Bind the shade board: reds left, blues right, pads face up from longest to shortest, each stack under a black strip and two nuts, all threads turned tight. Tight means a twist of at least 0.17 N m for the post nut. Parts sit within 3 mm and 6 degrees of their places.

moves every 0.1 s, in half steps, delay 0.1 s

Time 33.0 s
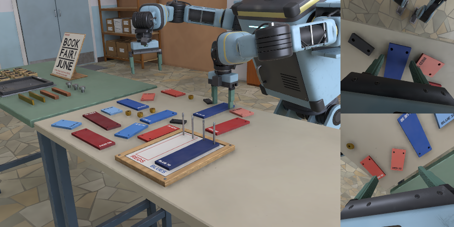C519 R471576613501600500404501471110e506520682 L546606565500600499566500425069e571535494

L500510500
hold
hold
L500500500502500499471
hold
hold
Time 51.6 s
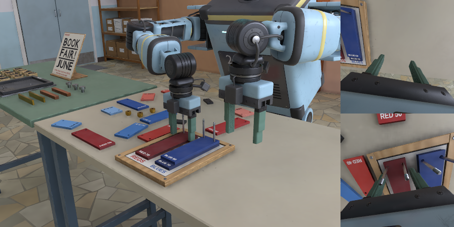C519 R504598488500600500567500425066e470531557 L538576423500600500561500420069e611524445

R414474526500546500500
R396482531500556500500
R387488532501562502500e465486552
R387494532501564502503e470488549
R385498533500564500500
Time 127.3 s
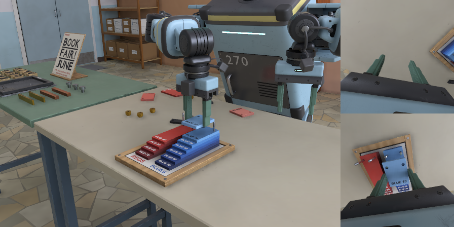C519 R515582469500600500568500427055e489525541 L579576460500600500408500539066e654530449

R518500517
R514502514
R510504508
R505504504
R503506501
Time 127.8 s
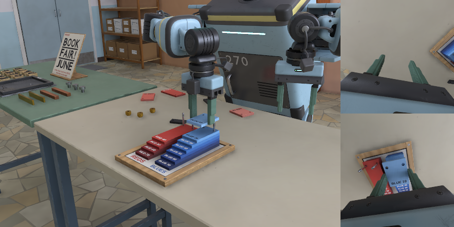C519 R519582472500600500568500427055e488525542 L579576460500600500408500539066e654530449

R500506500
R500510500
R500514500
R500522500
R500528500
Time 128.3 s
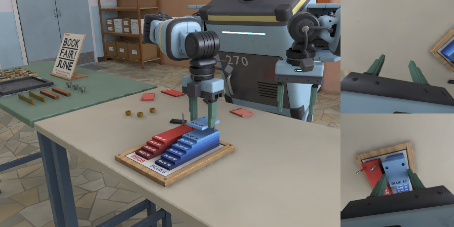C519 R519585472500600500568500427055e488527542 L579576460500600500408500539066e654530449

R500524500
R500518500
hold
hold
R500502500500500500511
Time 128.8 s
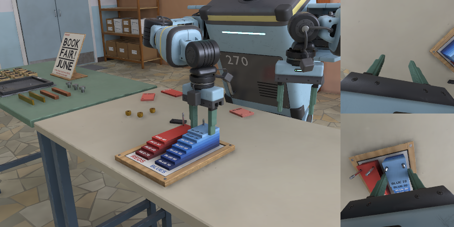C519 R519590472500600500568500427055e488529542 L579576460500600500408500539066e654530449

hold
hold
hold
R500496500
R501484502
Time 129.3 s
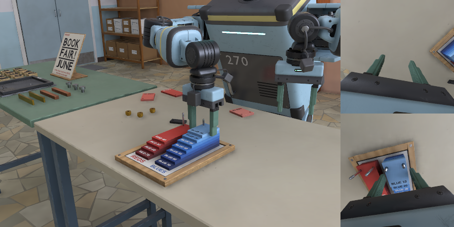C519 R519590472500600500568500427066e488529542 L579576460500600500408500539066e654530449

R496472505500502500500
R480462523500510500500e475468519
R462460547500518500500 L497500502500500500503
R446466567500526500500 L487500513
R439476577502530499500 L473500525
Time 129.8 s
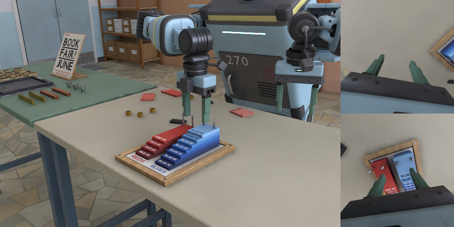C519 R510580484500600500556500417066e478522551 L577576462500600500408500539069e653530448

R435482579502532499500 L451500545e437488482
R435486579500534500500 L433500562
R435492582500534500500 L424500570
R436496584502532499500 L422502574
R436494581502532499500 L422500574
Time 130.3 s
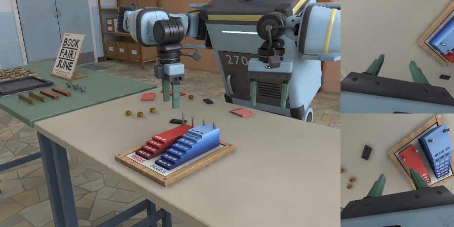C519 R494577504500600500530500405066e460519573 L560577477500600500408500539069e628528443

R436494581500534500500e461492589 L422500574500500500500e382486507
R435496582501534502500e467490592 L421500572
R435498582502532499500 L421502572500500500500
R436498581502532499500 L422506574
R436500581501532502500 L422508574
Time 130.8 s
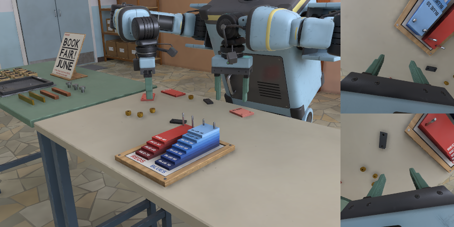C519 R476576526500600500499500400066e451519599 L538577497500600500408500539069e596526449

R436500581501532502500 L422510571
R436500581500532500500 L422514571e406500553
R436500581500534500500 L422520571
R435500582500534500500 L422524571
R437500578502530499500e511508582 L426534569
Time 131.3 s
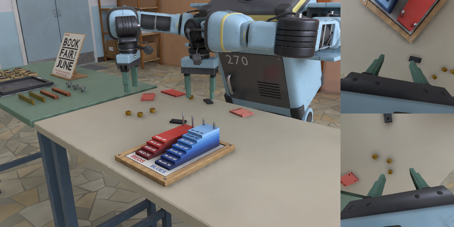C519 R456577551500600499465500406066e451522626 L514583519500600500408500539069e570528464

R442498572503528501500 L430544564
R459500554501522502500 L440562554
R475500531500514500500 L455570540501500502500e462534547
R487500513 L474562522
L488544508
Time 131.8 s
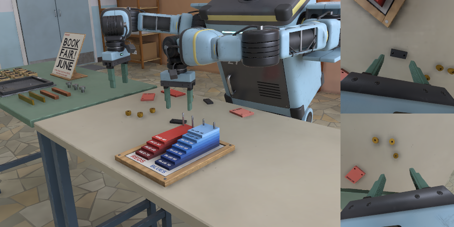C519 R448576561501600500452500412066e454524638 L502597530500600500408500539069e557536478

R500500500501500502500 L498526501
L500510500
L500504500
hold
hold
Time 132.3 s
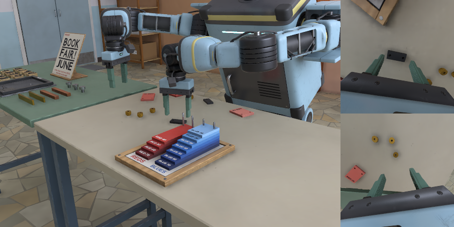C519 R448577561500600500452500412066e454524638 L501601531500600500408500539069e557538479

hold
L502508496500498500500
L503518493
L501524494
L501522497
L500516500
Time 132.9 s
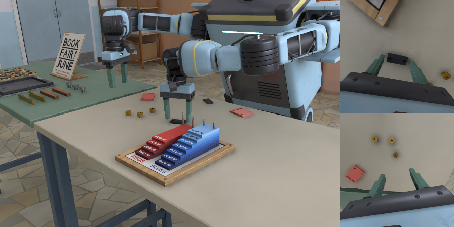C519 R448577561500600500452500412066e453524638 L502606530500600500408500538069e557541478

L499508498
hold
L500502500
L500500500500500500471
hold
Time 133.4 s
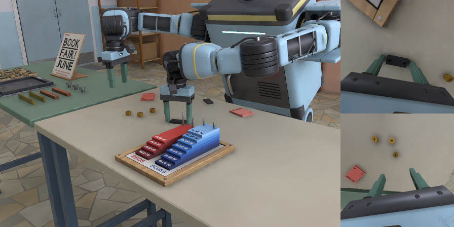C519 R448576561500600500452500412066e453524638 L502607529500600500408500538056e558542478

L500500500
hold
L500498500
L500482500
L502462496
L509438484500504500500
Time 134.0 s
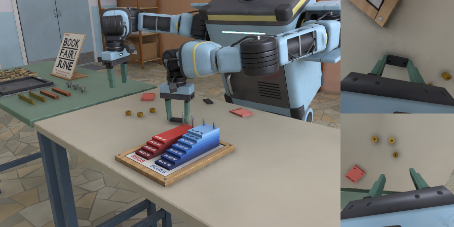C519 R448577561500600500452500412066e453524638 L502603529500600500408500538055e558540478

L518420466500508500500e522450468
L529424442500514500500e538452453
L538442424502518499500e552466444
L545462412501520497500
L546474407499522498500
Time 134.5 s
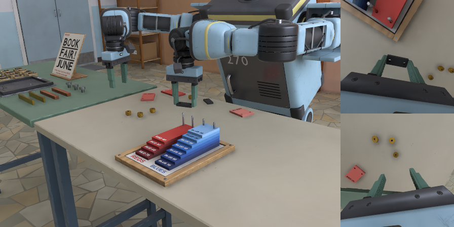C519 R448577561500600500452500412066e454524638 L512585510500600500415500553055e570530464

L546486404500524500500
L546494404500524500500
L548498403500524500500e580496454
L545500410500522500500
L537500425498518501500
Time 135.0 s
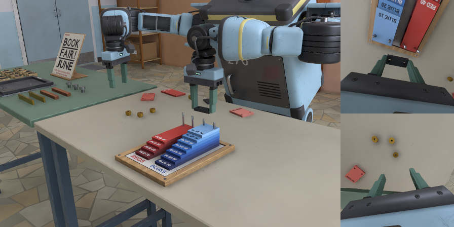C519 R448577561500600500452500412066e454524638 L525583484500600501428499570055e591529450

L525500447497512499500
L513500469499506498500
L506500487
L502500496500502500500
hold
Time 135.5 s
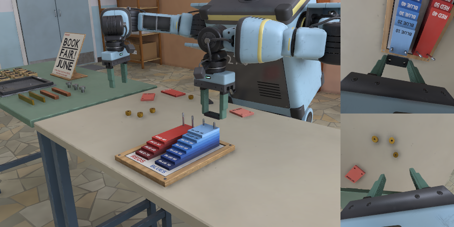C519 R448576561500600500452500412066e454524638 L528583478500600500432500573055e598530448

hold
hold
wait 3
L490500492
L482500483
L479500483
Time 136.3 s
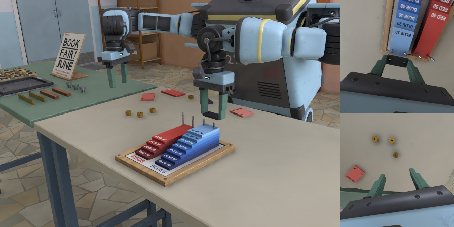C519 R448576561500600500452500412066e454524638 L526583477500600500432500573055e597530448

L483500485
L491502489
L495504496
L497506499
L500506500
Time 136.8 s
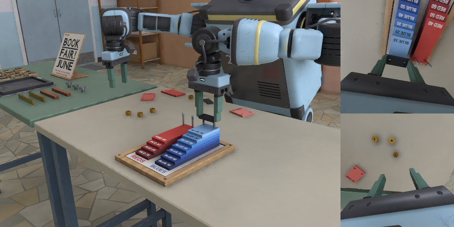C519 R448576561500600500452500412066e454524638 L523584474500600500432500573055e595530449

L500508500
L500510500
L500516500
L500524500
L499520498
